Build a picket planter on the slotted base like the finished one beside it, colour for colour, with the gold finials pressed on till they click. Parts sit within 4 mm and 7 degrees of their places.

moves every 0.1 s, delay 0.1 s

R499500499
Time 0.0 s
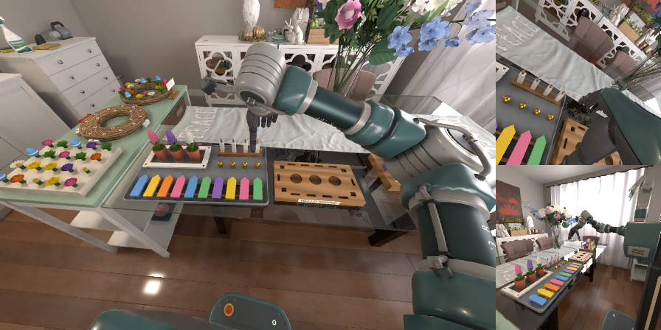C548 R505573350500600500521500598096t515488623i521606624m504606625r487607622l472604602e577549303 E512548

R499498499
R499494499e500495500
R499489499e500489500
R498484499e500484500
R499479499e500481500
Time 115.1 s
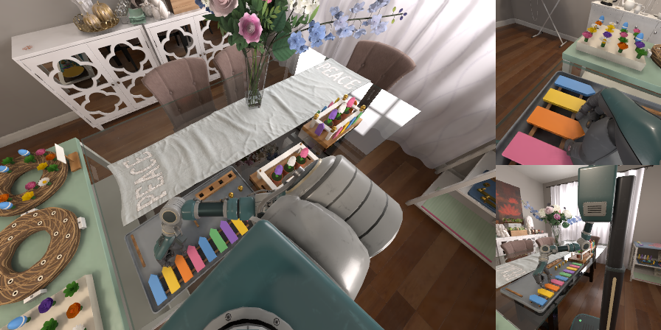C561 R431682254526591466421500439022t515521624i516573626m506543574r490540566l479539560e517632289 E454560

hold
Rt499500500
Rt499503500i500497500
Rt499505500i500495500
Ri499495500
Ri499495500
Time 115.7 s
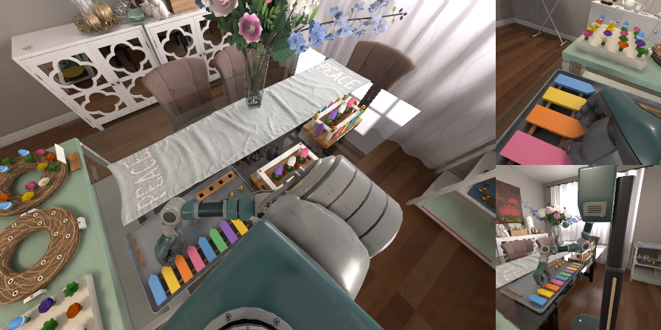C561 R431682254526591467421500439020t516521624i516570626m506543574r490540566l479539560e517632289 E454560

Rt499501500i500499500
Rt499501499i500498499m500501499r500500499
Rt500501500l500501499
R501497499499500500500
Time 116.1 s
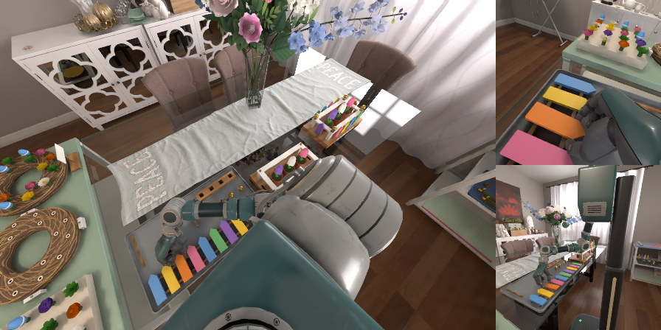C561 R431682254526591467421500439019t515522624i515569625m506543574r490540566l479539560e517632289 E454560

R500494499498500499500m500500499r500500499
R501491498497500498500t501502500
R501488496497500498500
R502486495497500498500
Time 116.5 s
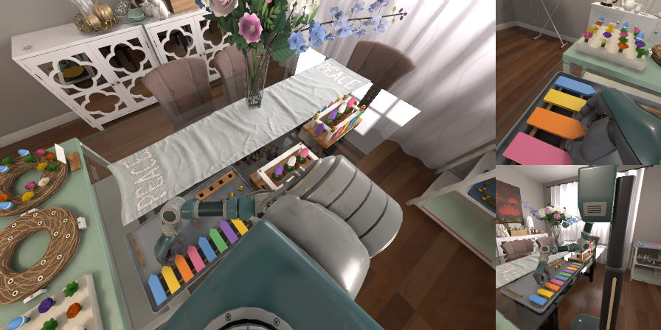C561 R431680254527589464421500439020t515522625i515568625m506544573r490540565l478540559e517632289 E454560

R503485494497500497500
R505485494496500497500
R505486494497500497500
R504489494498500498500
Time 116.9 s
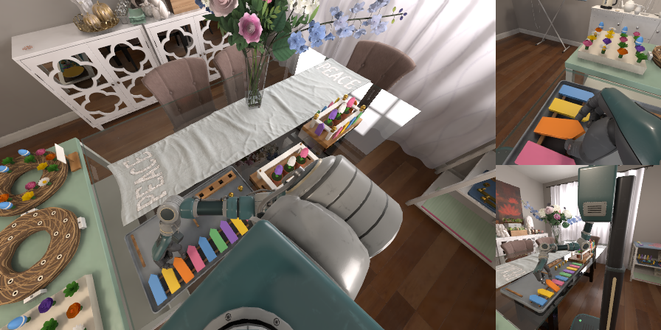C561 R433673252531586459421499439019t515522625i515568625m506544573r490540565l478540559e517632289 E454560

R502493495498500499500
R501497497499500499500
hold
hold
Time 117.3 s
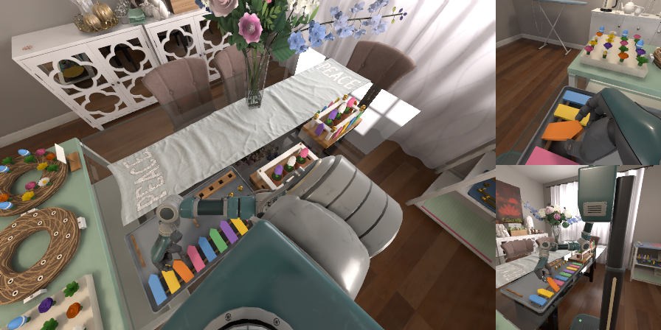C561 R434671250532585458421500439019t515522625i515568625m506544573r490540565l478540559e517632289 E454560

hold
Rt501506499i501495499m500500499r500500499l501500499
R500497499t501510498i501492498m500500497r500500497l501500497
R498489502i501491498e499497509
R496481508501502500500t501510498i501491498m500500497r500500497e498494519
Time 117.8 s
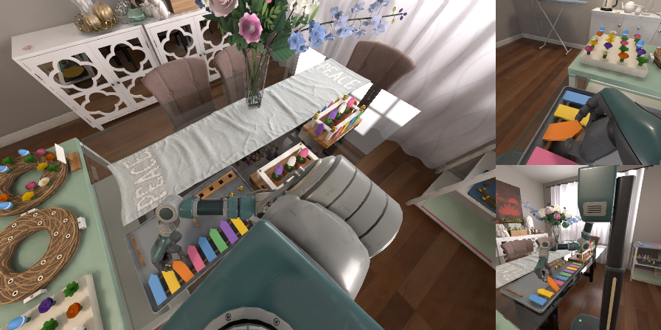C561 R434670250532585458421500439018t515523624i515568625m506544571r490540563l479540557e517632289 E454560

R493481524502506500500m500500497r500500497l500500498e500493523
R493485540503509501500i501490498m500500497l500500498
R500485549503511501500t501510498m500500497r500500497l500501498
R509482551503512501500m500500497r500501497l500501498
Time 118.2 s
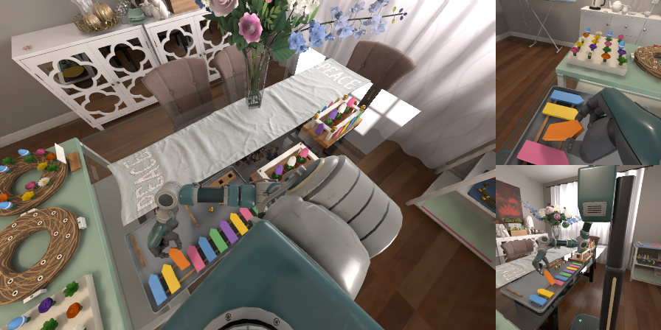C561 R432662265526587457415501448017t516523624i515568625m506544567r490540559l479540554e520629300 E454560

R519481550503512501500m500500497l500501498
R524481548503512501500t501511498i502489498l500501498
R528482546504512500500t501512497i502488497m500501498r499501499
R530482545504512500500t501513497l500501499
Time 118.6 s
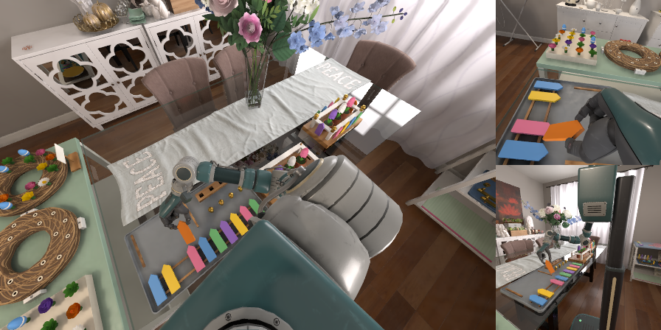C561 R440654286518589458407501464018t516523624i515567625m506544564r490541557l478541552e533625308 E454560

R533482544504512501500r499501499
R535482543503512501500r500502499e543484509
R537483541503511501500e542482506
R537483539503511500500
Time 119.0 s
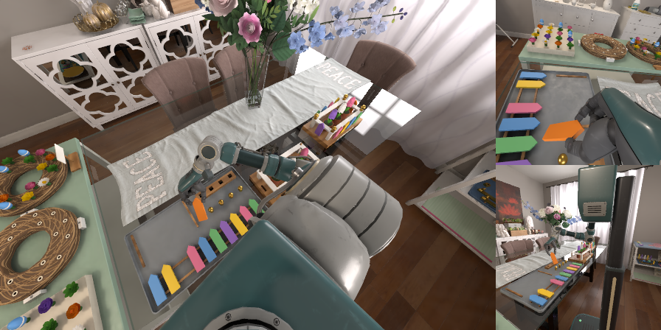C561 R454647305509591460402501481018t516524624i515567625m506545563r490543556l478542551e551618312 E454560

R538484539504512500500
R539484538504512500500
R541485537504512501500
R542485536504512501500e540475492
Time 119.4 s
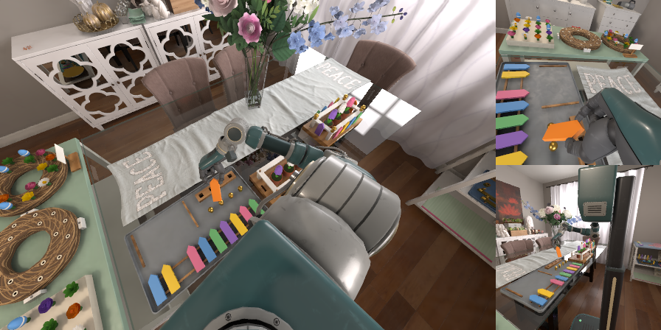C561 R470640321501593464400500498018t516524624i515567625m506545563r490543556l478542551e569607312 E454560

R543485536503512500500e536477488
R543486535503511500500e532480485
R543487535504511501500e528484482
R544487534504512501500e523490478
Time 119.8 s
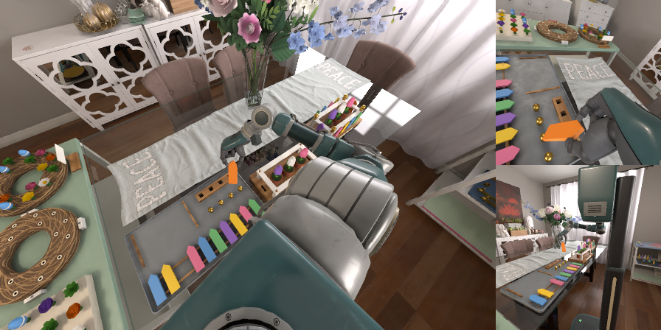C561 R488634337494595469401499515018t516524624i515567625m506545563r490543556l478542551e583599306 E454560

R546488533503512500500
R547489532503512500500
R547490531504512500500
R547491531504512501500
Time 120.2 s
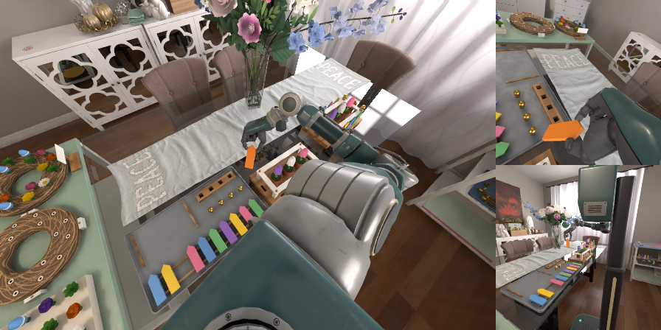C561 R507630351488596475405496532018t516524624i515567625m506545563r490543556l478542551e589597297 E454560

R548492530503512501500
R549494529503512500500
R550495527504512500500
R551496526504512500500
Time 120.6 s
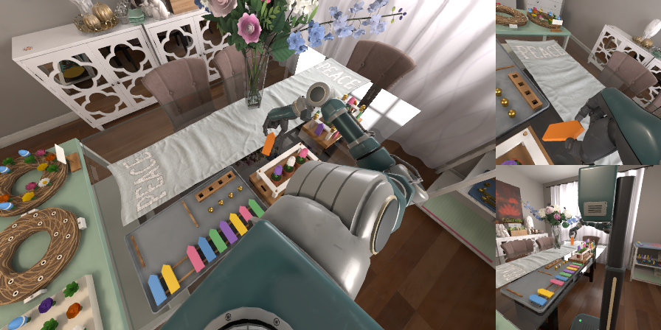C561 R525627362483597481412494546018t516524624i515567625m506545563r490543556l478542551e591598292 E454560

R551498525504512500500
R552500523503511500500
R553504520503511500500
R553507518504512501500
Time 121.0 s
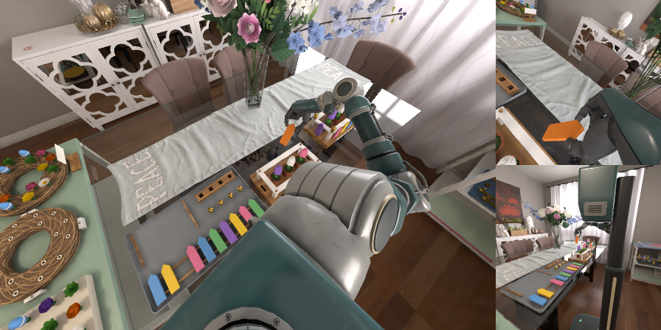C561 R547627373480597489420490560018t516524624i515567625m506545563r490543556l478542551e592598288 E454560

R553512514504512501500e502501493
R553515509504512500500
R551521503504512500500
R547527497503512500500
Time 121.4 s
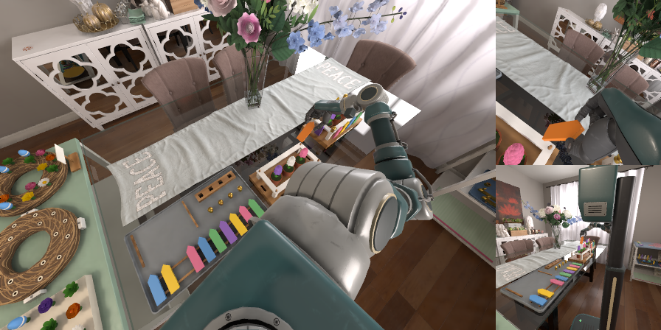C561 R569632379477597498432485572018t516524624i515567625m506545563r490543556l478542551e592599284 E454560

R539531491503511500500
R531532487503510500500
R519530484503508500500
R509527484502506500500
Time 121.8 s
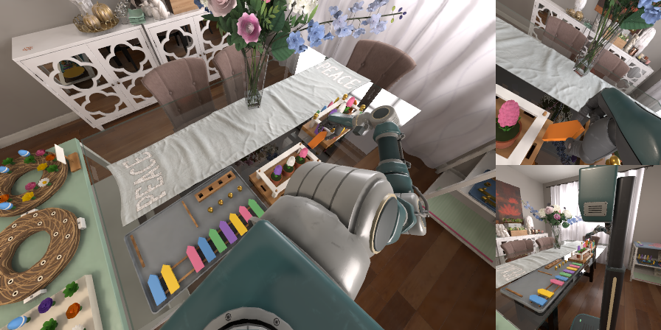C561 R585646375476597506445481581018t516524624i515567625m506545563r490543556l478542551e589605275 E454560

R498522487
R492517491
R492509496
hold
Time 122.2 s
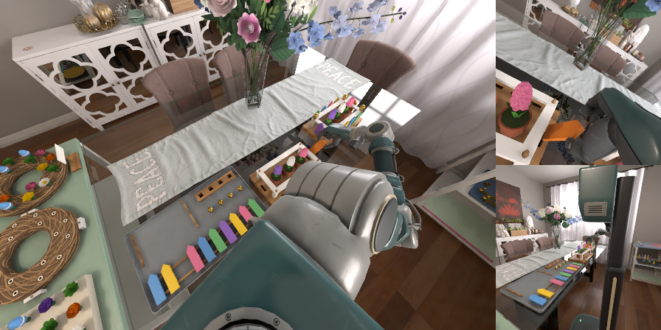C561 R584654371476597508447480583018t516524624i515567625m506545563r490543556l478542551e586609271 E454560

R498500500
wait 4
R498499500
hold
R498499500
hold
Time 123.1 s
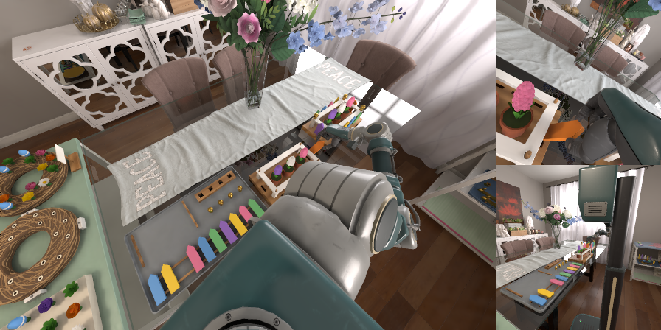C561 R584654371476597508447481583018t516524624i515567625m506545563r490543556l478542551e586609271 E454560

R499499500
R499503499501500501500
R498509497501500503500
R499513496501501504500
R500513498
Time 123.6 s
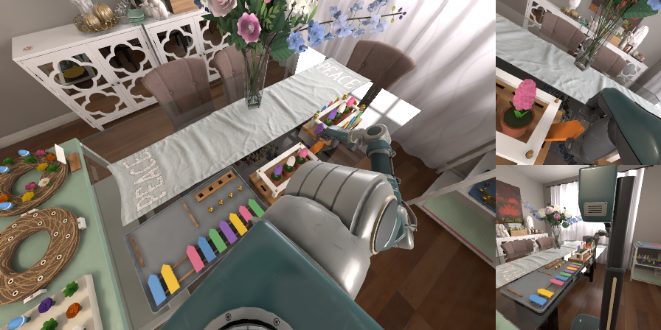C561 R584657370473596509448478583018t516524624i515567625m506545563r490543556l478542551e584611271 E454560

R502509500
R503505502
R501501501502500496500
R496499496506501491500
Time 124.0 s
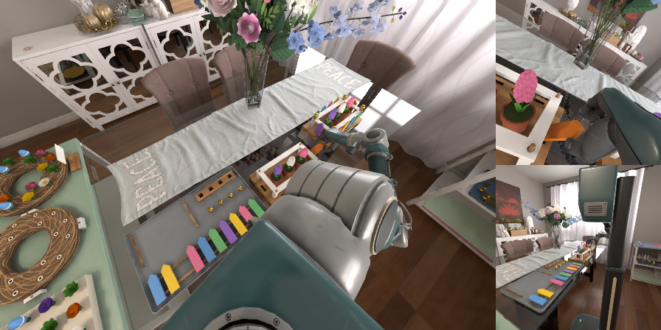C561 R585660371474596510448477583018t516524624i515567625m506545563r490543556l478542551e584611272 E454560

R491497491509502487500
R488496487510502485500
R487497487511502485500
R486499487511502485500
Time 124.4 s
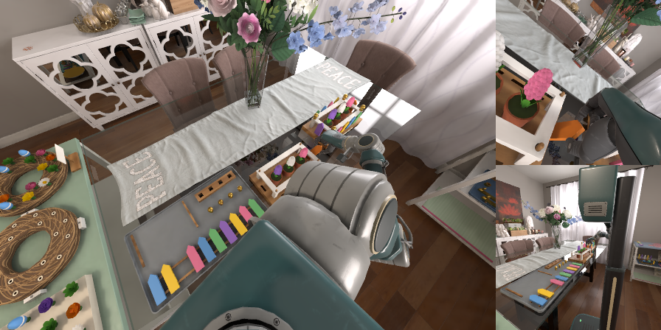C561 R582659367494597524446477581018t516524624i515567625m506545563r490543556l478542551e580614259 E454560

R486501491508501485500
R486502498501500486500
R488503505495500488500
R490505509491500490500
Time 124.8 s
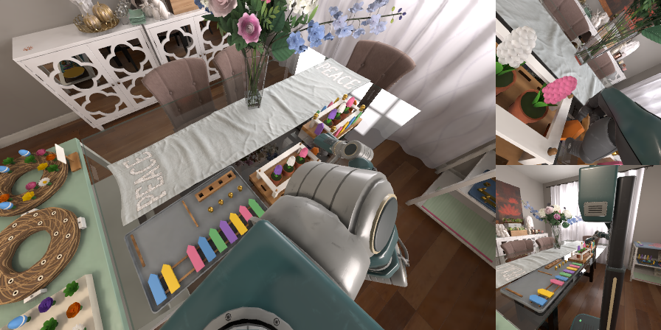C560 R578659366511595529443482580018t516524624i515567625m506545563r490543556l478542551e577616253 E454560

R492506509491500492500
R494506506494500495500
R496505503497500498500
R497505501
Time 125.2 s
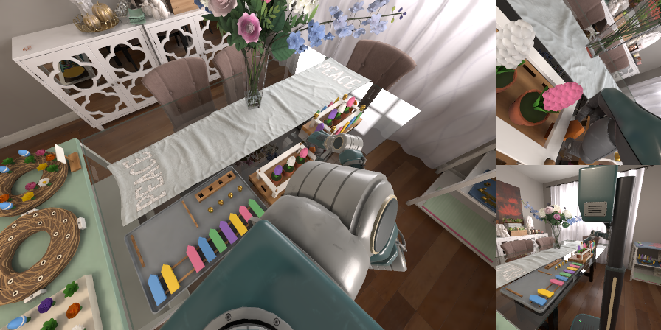C561 R576662368521596519442497581018t516524624i515567625m506545563r490543556l478542551e579616259 E454560

hold
hold
R499501499
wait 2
Rt501506499i501494499
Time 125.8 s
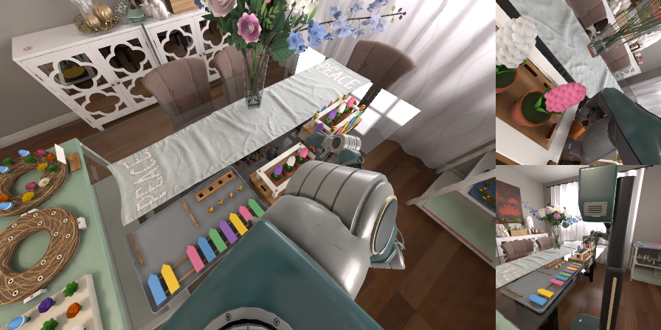C561 R576663369521596519442497581018t516524624i515567625m506545563r490543556l478542551e579616260 E454560

R499500500499500501500t501500500i500499500
Rt500499500i500501500
R500500500499500501500t500498500i500502500
R500500500499500502500t500498500i500502500
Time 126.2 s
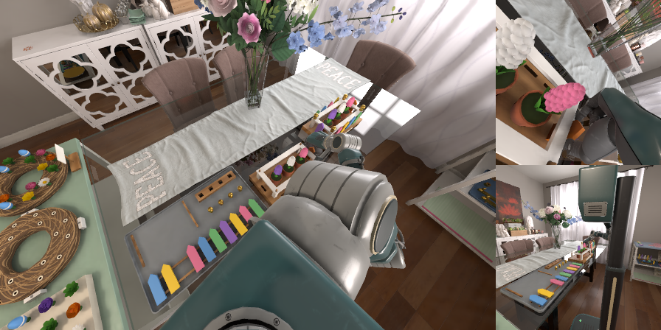C561 R576663369519597517442497581020t516522624i515569625m506545563r490543556l478542551e579616260 E454560

R499498500i500502500
R499490500
R498479499499500500500i500502500m500499505r500498503l501498502
R496467497498496500500m500500506r500497504l500499503
